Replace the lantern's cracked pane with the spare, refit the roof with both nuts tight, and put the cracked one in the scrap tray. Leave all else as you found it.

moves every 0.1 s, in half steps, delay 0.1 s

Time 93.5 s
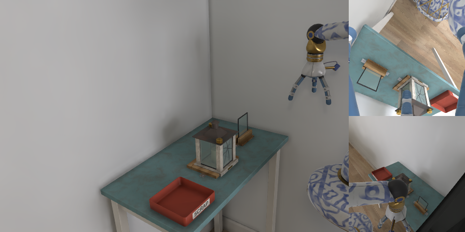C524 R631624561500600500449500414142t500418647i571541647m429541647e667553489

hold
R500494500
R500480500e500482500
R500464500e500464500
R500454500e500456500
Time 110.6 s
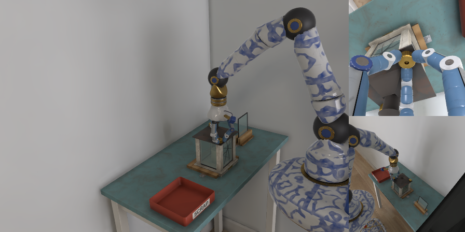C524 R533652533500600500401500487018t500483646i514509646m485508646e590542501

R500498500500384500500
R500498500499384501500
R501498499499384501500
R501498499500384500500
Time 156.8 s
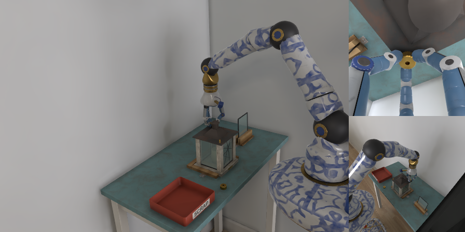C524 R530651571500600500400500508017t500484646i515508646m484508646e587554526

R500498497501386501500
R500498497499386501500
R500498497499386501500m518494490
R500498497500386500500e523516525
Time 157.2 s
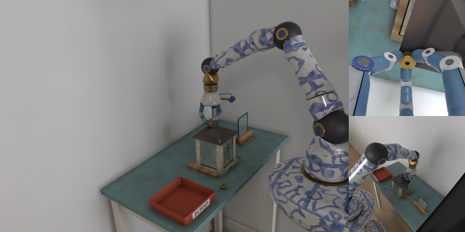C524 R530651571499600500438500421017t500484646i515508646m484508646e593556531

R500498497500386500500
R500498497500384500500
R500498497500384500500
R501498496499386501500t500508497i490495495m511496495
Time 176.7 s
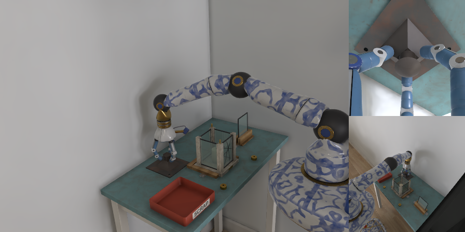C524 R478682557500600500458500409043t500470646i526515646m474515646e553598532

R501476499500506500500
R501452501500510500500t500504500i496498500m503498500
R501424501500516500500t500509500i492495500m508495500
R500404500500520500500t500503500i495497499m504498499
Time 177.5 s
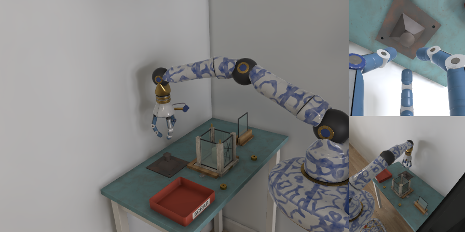C524 R483649556499600501435500424029t500478646i519511646m480512646e560579529

R592452483499530499500t500501500i499499500m502499500
R604476481499528499500t500501500i498498499m503499499e593414498
R609490480499524499500t500494503i507504504m493504504
R611494480497524497500t500500501i500500501m500500501
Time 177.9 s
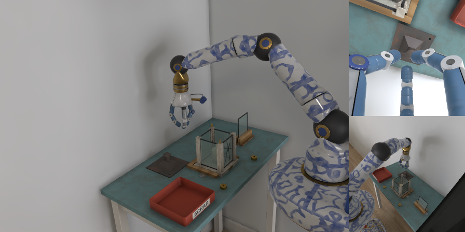C524 R501642552499600501422500438018t500481645i514508644m486509644e575563528

R613494478497524497500t500508497i490494495m510494495
R611496480497524497500t500499501i502501502m498501502
R606496480499524499500t500502500i498499500m502499500
R596496481499522499500t500495503i508505504m493504504
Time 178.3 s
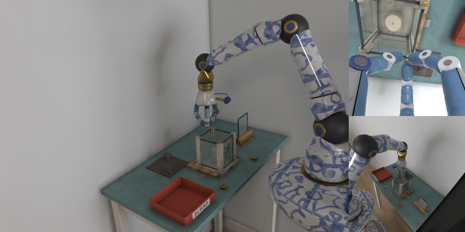C524 R525641547499600501412499453013t500483645i511506644m488507644e593549520

R579496484497518497500t500498501
R558498489497512497500
R538500495500508497500
R523500497
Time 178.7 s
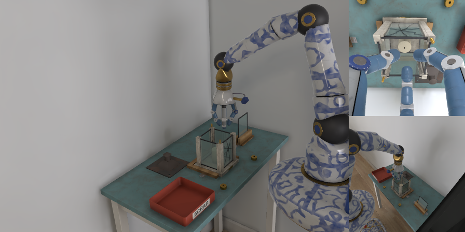C524 R541640544499600501406500465023t500480646i517510646m483510647e603540507

R510500498499502499500
hold
R500500500
hold
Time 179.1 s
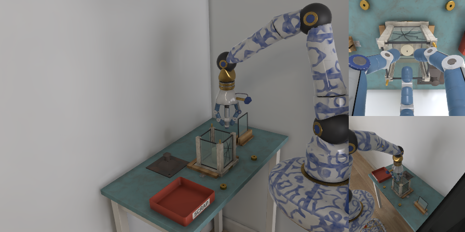C524 R542640544500600500406500465024t500480646i517510647m483510647e604540506

R500506500
R501520499
R501538499
R501554499
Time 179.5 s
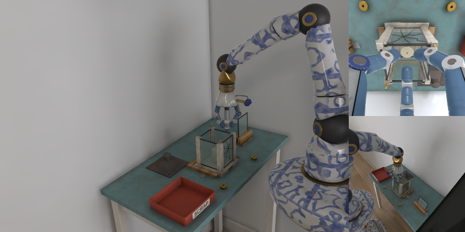C524 R542644543500600500406500465024t500480646i517510647m483510647e603540507

R503562497
R501558499
R500546500t500504500i496498500m504498500
R501530501t500505500m504497500
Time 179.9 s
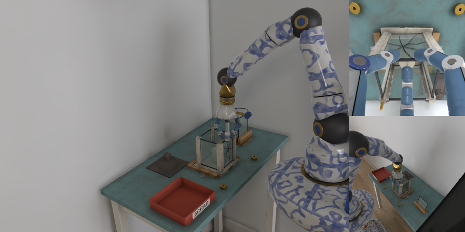C524 R543657543500600500406500465024t500480646i518510647m483510647e600544514

R501516499i496497500m504497500
R501506499t500505500i496497500m505497500
Rt500505500i496497500m505497500
Ri495498500m505497500
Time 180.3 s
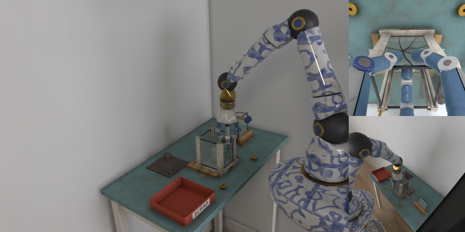C524 R543660543500600500406500465011t500487647i512507647m489506647e599545516

Rt500505500i495498500m505497500
Rt500499500i495497500m501500499
Rt500499500i495497500
Ri494497499
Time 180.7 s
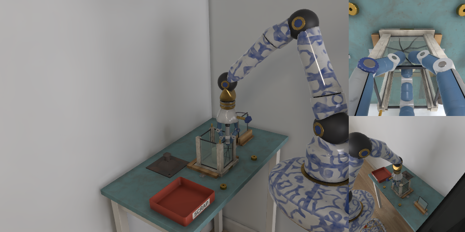C524 R543660543500600500406500465007t500488647i509504648m489506647e599545516

Rt500507497i493497495m510495495
Rt500513494i486493490m517490491
Rt500518491i480490485m524487485
R500494500t500515492
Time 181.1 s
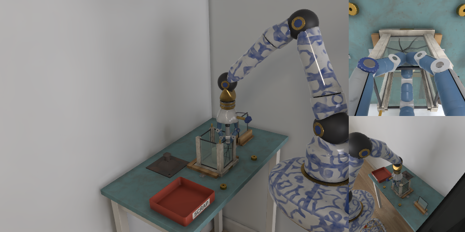C524 R543660543500600500406500465001t500491646i506502646m491505647e599545516

R500478500m522487485
R500458500
R500436500
R499416501
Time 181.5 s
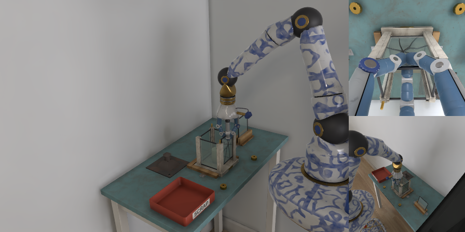C524 R543651543500600500406500465000t500492646i506502646m491506647e601542511

R499398501
R500390500
R500386500i482492487
R486398492
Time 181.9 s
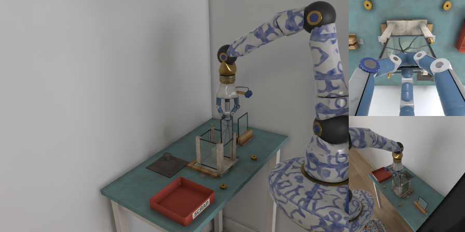C524 R543631543500600501406500466000t500492646i506502646m491506647e605538502

R454432470
R427466452i482493488e481508526
R411492442
R408508439i482494488m522486484
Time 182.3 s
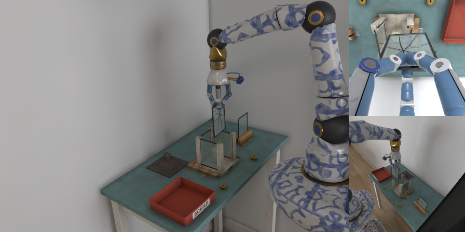C524 R531618536500600501406500466000t500492646i506501646m492506647e604538499

R407514435
R405514437
R407514438
R405514437
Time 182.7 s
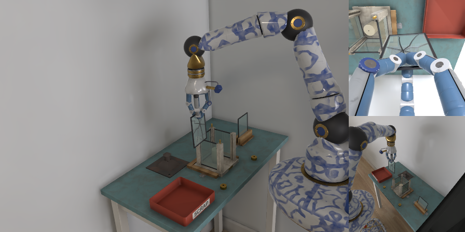C524 R508621520501600500406501466000t500492645i506502646m492506647e587546509

R407514435
R407520438500502503500i482494489
R413536441
R423556448
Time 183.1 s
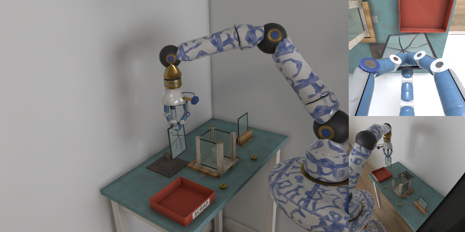C524 R487626507501600500406501467000t500492645i506502646m492506647e568556509

R443576461m522485484e441550498
R466584478t500514492
R484576490
R494558497i482495489
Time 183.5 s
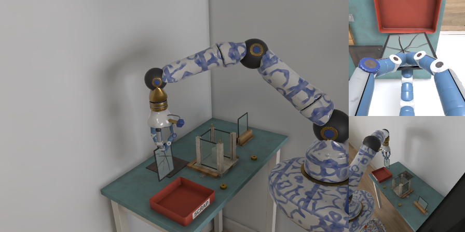C524 R479643501500600500406500466000t500492645i506502646m492506647e558565509

R500538500500502500500
R501522501
hold
R500500500
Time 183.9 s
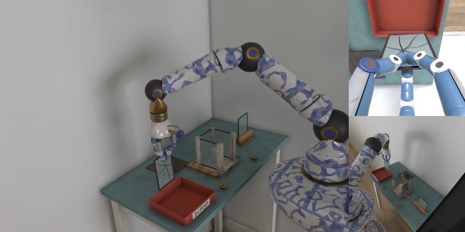C524 R478649501501600500405501467000t500492645i506502646m492506647e556567509

hold
hold
R503518500501500504500
R506538500504502507500
R510546498507504510500i483496490m522484483
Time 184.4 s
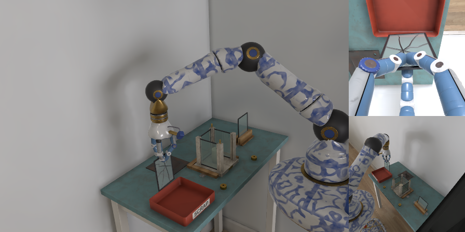C524 R479652501499600501405499468000t500492645i506502646m492506647e557566510

R513544493509504511500
R515536490510502513500
R517526488510500513500
R517518486510500513500
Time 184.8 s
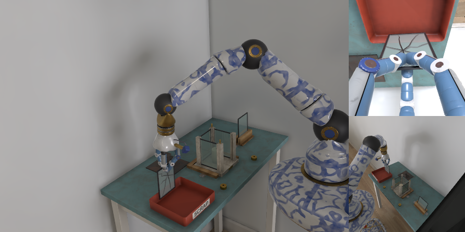C524 R481661500490599508405493469000t500492645i506502646m491506647e559562507

R518514487512500514500
R519510483513500515500
R521508484514500514500
R521512484514500514500
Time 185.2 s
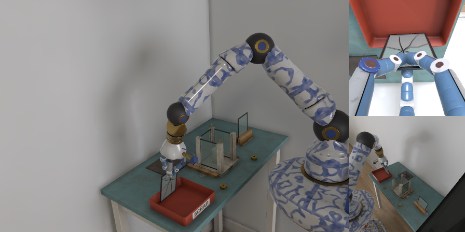C524 R484664497481597516406486468000t500492645i506502646m491505647e562558502

R522514483513500515500e511480460
R524518481513500515500e508484457
R525522480514500514500e502488449
R529530475513500512500t501515491i484497491e498494448
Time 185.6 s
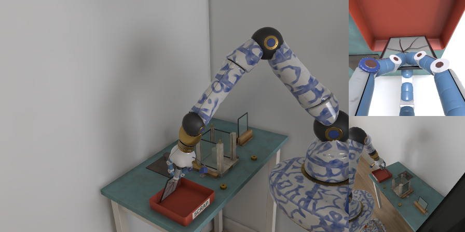C524 R489666493469592526408479466000t500492645i506502646m492505647e564553492

R532536473510502510500t500511494i488497494m517487488
R529540475506502506500t500504498i496499498m506495497
R524542481500500500500t500500499i500501500m500501500
R518540487494500494500t500500499i501501499m500501500
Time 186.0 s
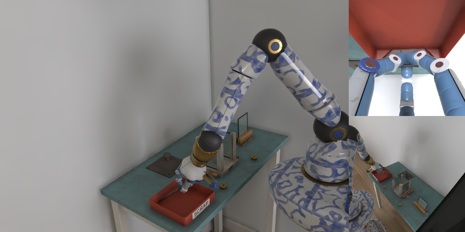C524 R496674487462587533410474465003t500490647i507501646m490506647e562553481

R513540490491500489500t500500499i501502500m500501500
R511534491488500486500t500500499i501502500m501500499
R510526493487500485500t500497499i505506500m501500498
R510520493487500485500t500490498i510510499m498501497
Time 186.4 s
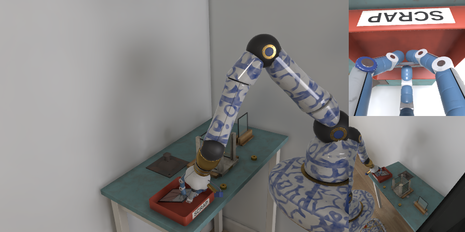C524 R498681484467590528409478466013t500486647i510502647m482510649e559556482

R508514491488500486500t500486498i513513498m497502496
R507508493488500486500t500487498i512513498m498501496
R507500496488500486500t500494500i508508500m497501499
R504484499487500485500t500501501i501500501m499501501
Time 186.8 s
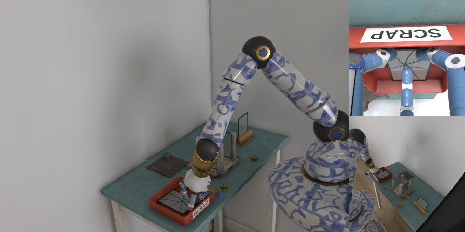C524 R501685482477595521407484468035t500473645i522513645m479512645e557558489

R501470499484500482500i498497502
R497464503483500483500t500503501i496496501
R497464503484500485500
R496470501490500487500
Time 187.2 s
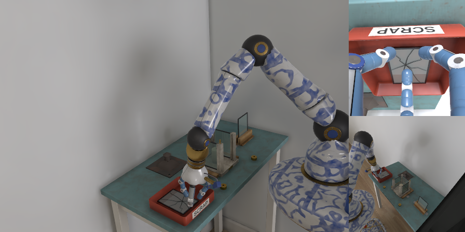C524 R501679482490599509405493469035t500474646i523513647m478513646e560559502

R497480500494500492500
hold
hold
hold
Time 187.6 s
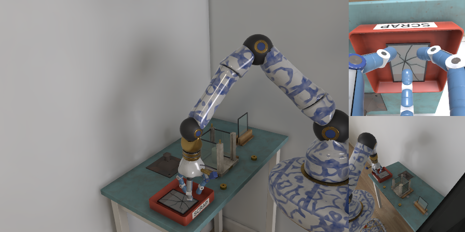C524 R501675482495600505405497469034t500475647i521512646m478513646e560560504

R501482501
R501458501t500503500i498499500m502498500
R500432500500498500500t500505500i496498500m504497500
R499412501499498499500
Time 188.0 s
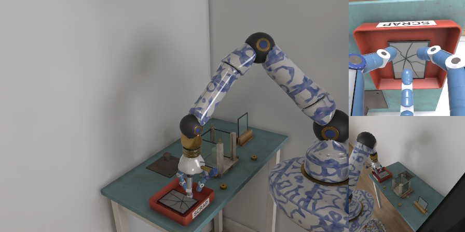C524 R501671482495600505405496470033t500475647i521512646m479513646e563558504

R503400508t500502499i497498499m503498499
R510402518499500499500t500507497i491494496m509495496
R525422543499498499500t500502499i498499499m502499499
R540448571t500506498i493496497m507496497
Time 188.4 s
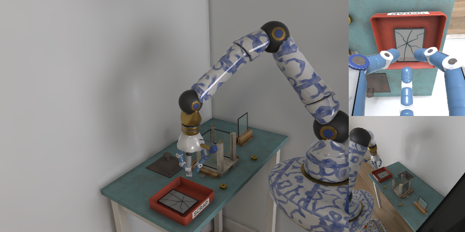C524 R502650484495600504405496469022t500480646i516509646m483510645e574549503

R548476591t500509496i489494494m511494494e558480520
R553494595499500496500t500497502i504502502m497502502
R554500597
R553500595
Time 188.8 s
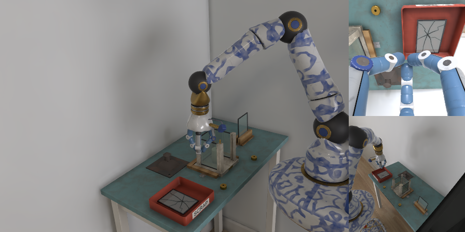C524 R513644502496600503405497468004t500488643i508505642m492505641e587544506

R553500595
R553500595500498497500m498501501
R553500595
R554500597
